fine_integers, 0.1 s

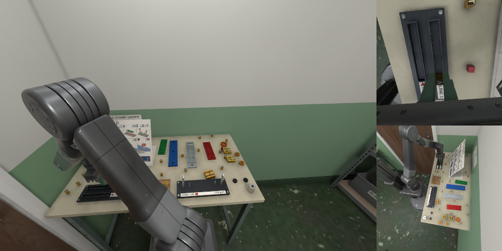R 351 393 65, 0 0 -100, 100 0 0, 12. Base. Camera -81 -4 678, 83 -6 -56, -7 -100 0
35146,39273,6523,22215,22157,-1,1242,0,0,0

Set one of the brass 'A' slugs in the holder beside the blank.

35072,39259,5963,22213,22156,-1,0,2,11,1
